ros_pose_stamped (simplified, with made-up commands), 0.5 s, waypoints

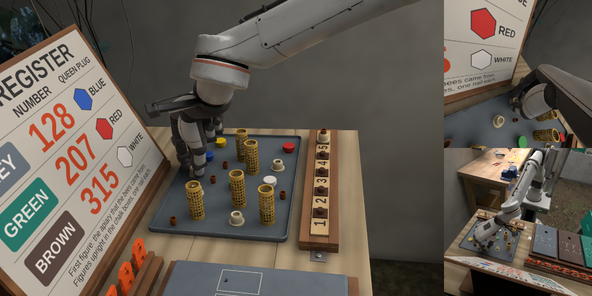R 779 -160 28, 3 -3 -100, 63 -77 5, 7, tips 20 52 176, 34 82 179, 8 79 177, -14 57 87, -30 57 78. Camera 479 542 498, 28 -82 -50, -96 -27 -9
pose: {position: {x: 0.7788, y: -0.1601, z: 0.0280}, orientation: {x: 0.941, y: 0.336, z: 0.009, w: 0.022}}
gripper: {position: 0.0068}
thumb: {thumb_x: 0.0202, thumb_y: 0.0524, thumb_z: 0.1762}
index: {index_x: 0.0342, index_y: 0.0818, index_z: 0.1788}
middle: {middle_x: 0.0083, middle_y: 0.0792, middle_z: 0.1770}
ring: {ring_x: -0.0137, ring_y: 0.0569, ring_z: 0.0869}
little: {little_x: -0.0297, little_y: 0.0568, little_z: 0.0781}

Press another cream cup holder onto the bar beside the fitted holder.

pose: {position: {x: 0.7740, y: -0.1615, z: 0.0630}, orientation: {x: 0.942, y: 0.334, z: 0.011, w: 0.023}}
gripper: {position: 0.0000}
thumb: {thumb_x: 0.0247, thumb_y: 0.0792, thumb_z: 0.1663}
index: {index_x: 0.0306, index_y: 0.0654, index_z: 0.1728}
middle: {middle_x: 0.0080, middle_y: 0.0681, middle_z: 0.1715}
ring: {ring_x: -0.0140, ring_y: 0.0584, ring_z: 0.0806}
little: {little_x: -0.0304, little_y: 0.0590, little_z: 0.0722}
